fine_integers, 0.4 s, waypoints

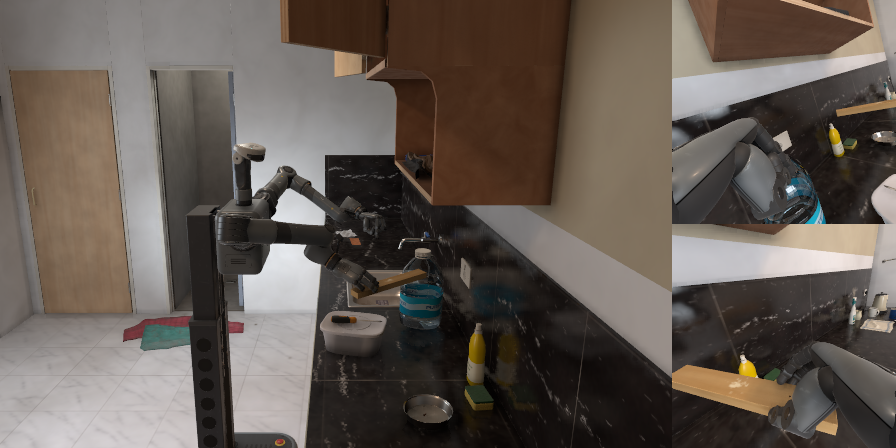R 524 -298 340, 63 32 -71, 50 -86 6, 34, tips 16 21 123, 26 69 125, 6 74 125, -14 43 56. L 588 202 377, 21 -54 -82, -79 39 -47, 0, tips 24 -43 81, 23 -47 124, 6 -44 75, -13 -40 67. Camera 406 -1946 961, 0 97 -24, 100 0 0
52433,-29759,34021,-26710,-7586,-11284,3402,1641,2131,12323,2555,6920,12451,560,7447,12506,-1360,4324,5605,58830,20179,37695,14183,-25528,9229,0,2374,-4330,8072,2345,-4683,12368,560,-4398,7496,-1312,-4039,6676

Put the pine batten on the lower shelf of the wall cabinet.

50115,-26213,47753,-23921,-12093,-10715,1908,2243,6524,10422,2359,4849,11702,560,4655,11310,-1341,4334,5607,58816,20198,37703,14197,-25530,9230,0,2304,-4353,8036,2350,-4680,12323,560,-4405,7484,-1299,-4041,6666
